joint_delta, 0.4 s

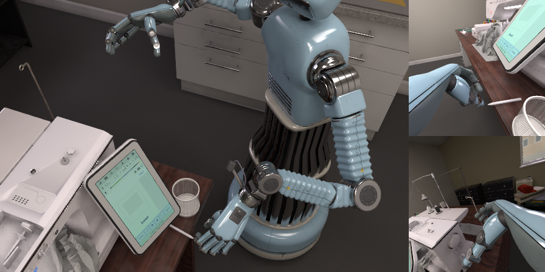R joints 77 70 -30 134 -130 89 -53, 552 -103 1185, 40 71 -58, 87 -49 0, 108, tips 16 23 126, 25 155 127, 7 155 127, -11 156 122, -28 156 103. L joints 5 45 4 125 25 -73 79, 520 312 835, 24 -51 -82, -77 -61 16, 21, tips 16 -71 127, 25 -108 127, 7 -108 127, -11 -108 122, -28 -111 106. Torso joints 325. Camera 763 843 1947, -27 -59 -77, -91 41 0

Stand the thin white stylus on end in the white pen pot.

R501501501500502500500500 L484400497460423534608499t500499500i500500500m500499500r500500500l500500500 T499
